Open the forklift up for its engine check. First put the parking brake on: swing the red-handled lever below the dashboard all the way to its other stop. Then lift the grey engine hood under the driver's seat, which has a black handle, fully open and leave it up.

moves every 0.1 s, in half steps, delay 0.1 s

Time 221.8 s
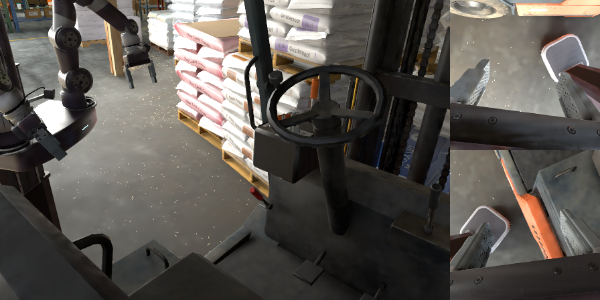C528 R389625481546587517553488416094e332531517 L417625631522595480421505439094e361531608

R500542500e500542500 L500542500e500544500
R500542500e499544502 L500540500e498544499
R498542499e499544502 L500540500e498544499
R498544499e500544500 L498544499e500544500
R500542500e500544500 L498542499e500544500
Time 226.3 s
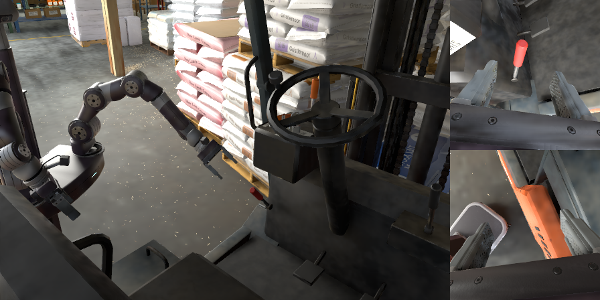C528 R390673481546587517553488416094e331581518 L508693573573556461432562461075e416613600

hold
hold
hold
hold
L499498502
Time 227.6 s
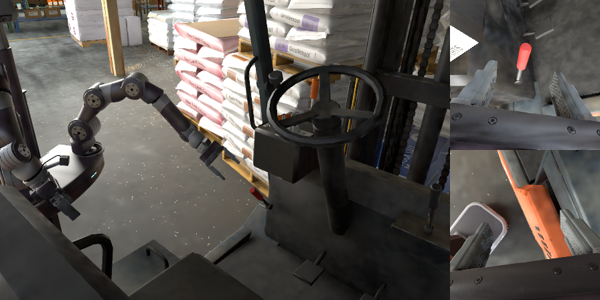C528 R389673481546587517553488416094e331581518 L510693572575555462433563461075e417614599

L563554474498498499500
L568558472498498499494
L568558472
L561550473501498498492
L549538475
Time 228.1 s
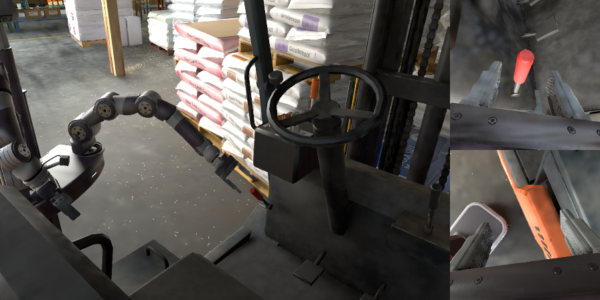C528 R389673481546587517553488416094e331581518 L526707566575555462433563460064e429633595

L537526479501500498491
L526516485
L516508492
hold
hold
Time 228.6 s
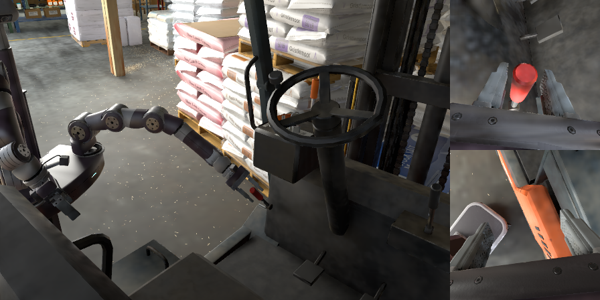C528 R389673481546587517553488416094e331581518 L536714561575555463434563460047e435646592

L497498501
L497498501498500499460
L497498501498500499460
L497498501500500500460
L496502500500500500490
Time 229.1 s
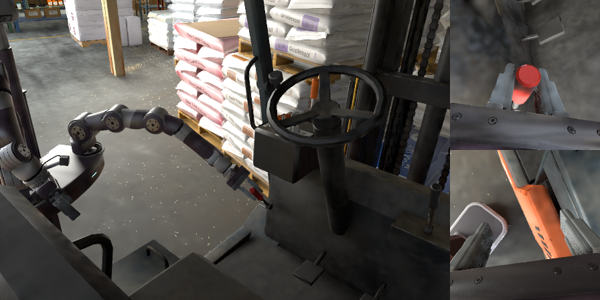C528 R389673481546587517553488416094e331581518 L537714561575554462434564459029e435646593

L496502498500500500490
L496502498500500500490
hold
hold
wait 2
L490512492503502499500
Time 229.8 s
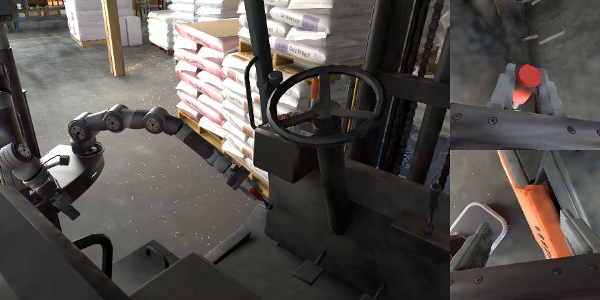C528 R389673481546587517553488416094e331581518 L537714561575554462434563459029e435646593

L483522484508506497500
L476534475516512492500
L473544471524516490500
L473548471526518489500
L475552472526518489500e492530484
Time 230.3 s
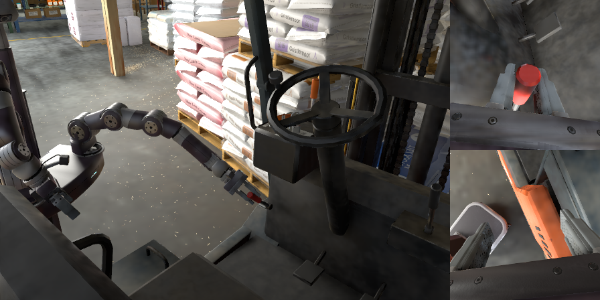C528 R389673481546587517553488416094e331581518 L534718559576553463436572472029e434649591

L476554475526518489500
L477556477525518491500
L478558480525518491500
L479558483525518491500
L481560483526518494500
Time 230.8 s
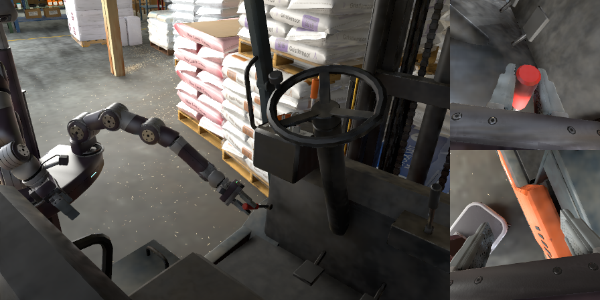C528 R389673481546587517553488416094e331581518 L530727554577552462443582497029e431656588

L482562486526516496500
L484556491520512498500
L487550495515508500500
R503500499 L488542497510506502500
L490538498
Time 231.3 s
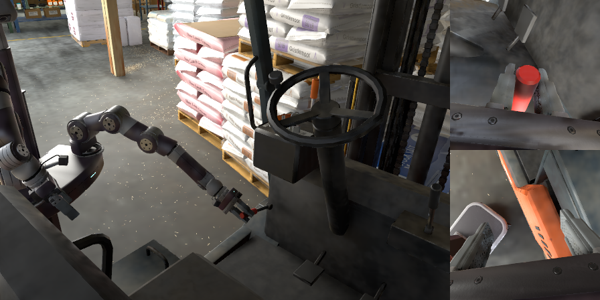C528 R389673481546587517553488416094e331581518 L529734551577551462450585515029e429666587

L490536498
L491536501
hold
hold
hold
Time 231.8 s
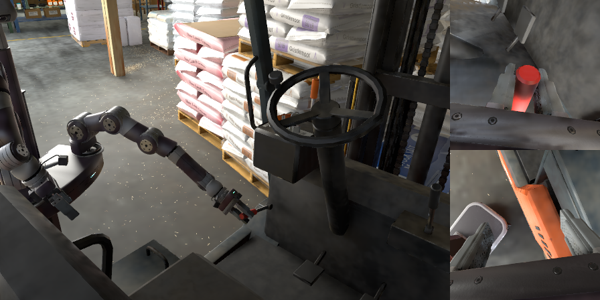C528 R389673481547587517553488416094e331581518 L528735551577551461451586515029e429667587

hold
R528502496489502495464 L492520503506500507540
R554506495474502489500 L493504506506500507540
R576506495461502484500 L495486507503500503539
R584504496454502481500 L485476509
R590506497449504483500 L468474515
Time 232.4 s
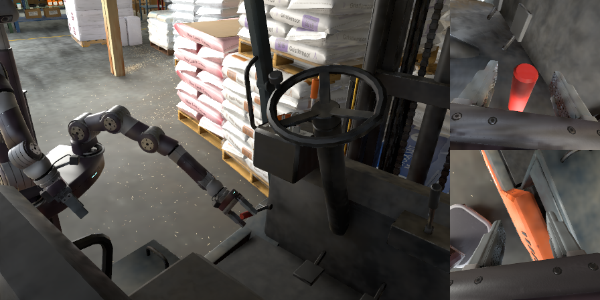C528 R399675480552586502551472419058e330582518 L528735552575554462448584517080e429664587

R594506494447508487500 L454464522
R592506493447512491500 L440456529e463430517
R588502496450516494500 L429448531e456420518
R583500498453520493500 L425446529e449420518
R577498497455524494500 L426446527
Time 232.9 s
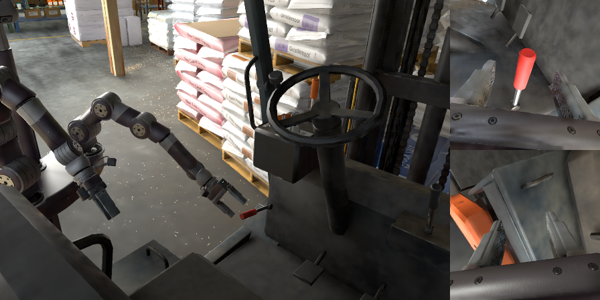C528 R423678479556573461542434437058e342585512 L515726558575554462448584517080e421649591

R571500497457528495500 L430454523
R564500497461532495500 L441460517500500500500
R560502497466536494500 L457472510
R555500497468540493500 L469480507
R553502498473546491500
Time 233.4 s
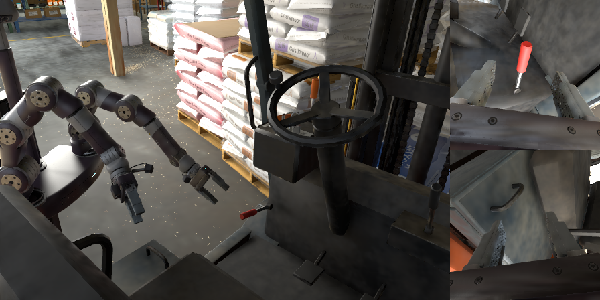C528 R441679478543551425525414456058e372595517 L499715563575554463448584517080e408634594

R548502499479550489500 L494494500
R545504501484552487500 L498498499
R540504502489552485500
R538506503496554479500
R536508502503552473500
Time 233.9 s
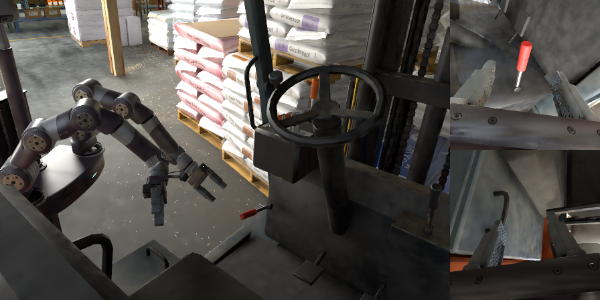C528 R453680478507534406499406466058e396615524 L497713563575554463448584517080e406632595

R527508503506542474500
R516506502506528481500
R506502500503514488500
hold
hold
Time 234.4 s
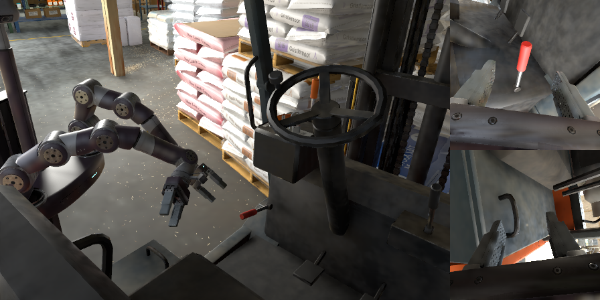C528 R460683480482539410472410467058e407631524 L497713563575554462448584517080e406632595

hold
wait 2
L496498498
R496496498
L496496498
hold
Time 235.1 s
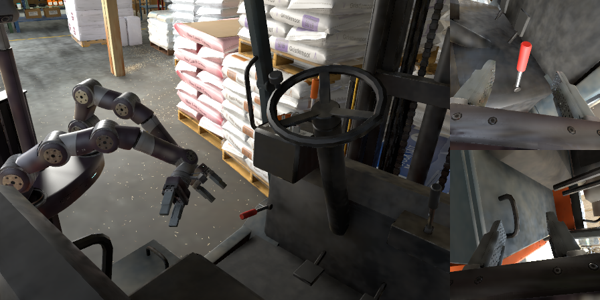C528 R460683479483539409471410467058e407631524 L497713563575554462448584517080e406632595

hold
hold
R489516485500500500481 L498498499
R479536467
R471548455
R471550451
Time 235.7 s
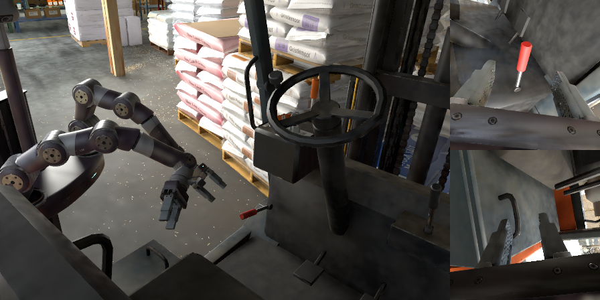C528 R458686476483539409471410467039e407631522 L497713563575554462448584517080e406632595

R475544446
R480534444
R485524448
R488518456
R490514466
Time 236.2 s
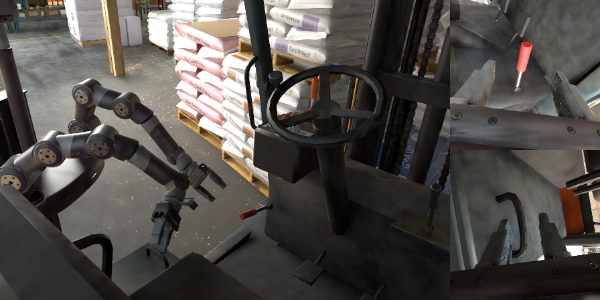C528 R453697462482539409471410467039e407632515 L497713563575554462448584517080e406632595

R491512475500500500493
R494508482
R498506490
R499504497
hold
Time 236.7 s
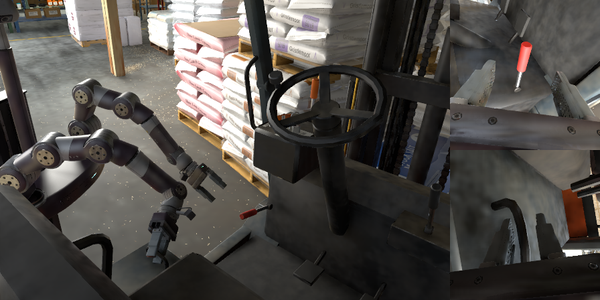C528 R452700456482539409471410467032e407634511 L497713563575554462448584517080e406632595

hold
R497496501501500498468
Re509494499
R498498499
hold
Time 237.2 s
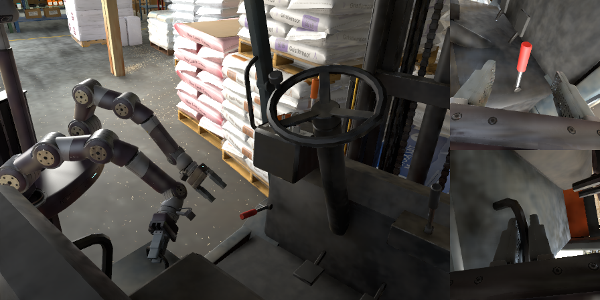C528 R452700456482539410471410467016e407633511 L497713563575554462448584517080e406632595

hold
hold
R496486498
R496472498501500498500
R493450495504500495500
R490424494508500492500
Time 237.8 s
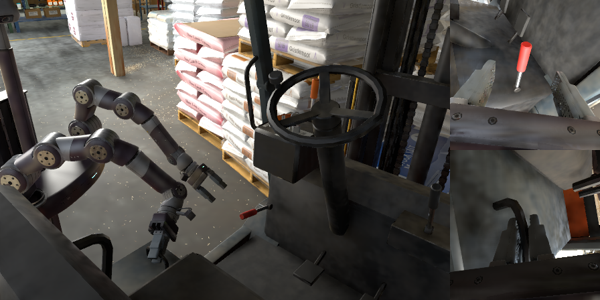C528 R452700456482539410471410467016e407632511 L497714563575555463448584517080e406632595

R487400490509500489500
R483378489512500488500
R476370484514500488500
R472368480514500486500
R467374475514502486500
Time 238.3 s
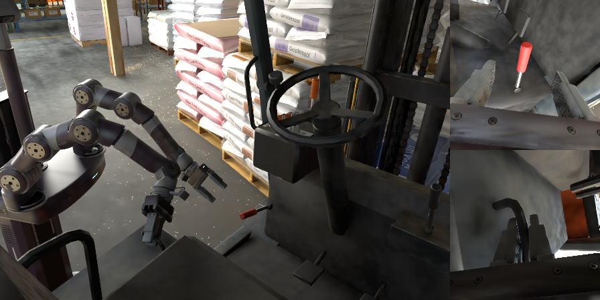C528 R450680454487550414463418457016e397614509 L497713562575555462448584517080e406631595

R462376471515502485500
R457378467515500485500
R455380464514500486500
R451386462512500486500
R450392459512500486500
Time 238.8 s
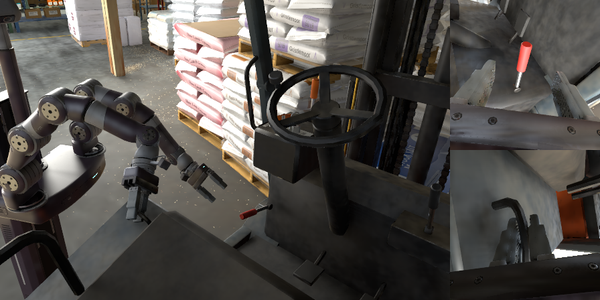C528 R444655447494564423453431446017e380597505 L497714563575555462448584517080e406631595

R448400459512502488500
R449408461511502489500
R452420465508500490500
R455432468508500492500
R461444475505500493500
